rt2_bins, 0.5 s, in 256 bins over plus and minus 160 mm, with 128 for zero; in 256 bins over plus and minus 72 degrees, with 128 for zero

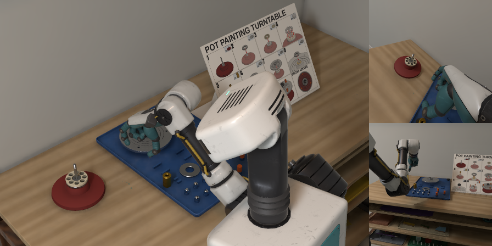R 580 -269 877, 3 15 -99, 100 8 4, 40, tips 16 10 115, 15 85 117, 6 44 74, -10 40 66, -21 39 59. Base. Camera -288 613 1930, 49 -61 -62, -78 -63 0

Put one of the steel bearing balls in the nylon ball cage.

0 77 76 128 116 129 160 150 128 128 128 128 128 128 128 128 128 128 128 128 128 128 128 128 128 128
